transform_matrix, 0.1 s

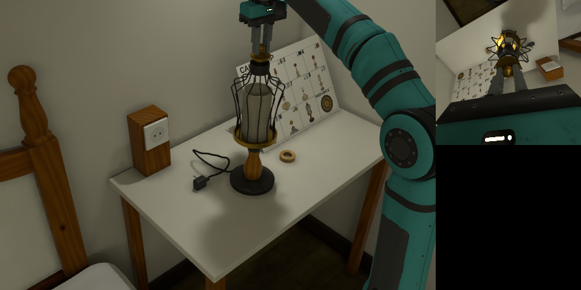R 617 -142 446, 0 0 -100, 18 98 0, 21. Camera -117 668 938, 60 -54 -59, -67 -74 1
matrix: -0.984 0.176 -0.004 0.617 0.176 0.984 0.001 -0.142 0.004 0.000 -1.000 0.446; gripper: 0.021

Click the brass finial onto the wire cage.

matrix: -0.984 0.177 -0.002 0.616 0.177 0.984 0.001 -0.141 0.002 0.000 -1.000 0.432; gripper: 0.000
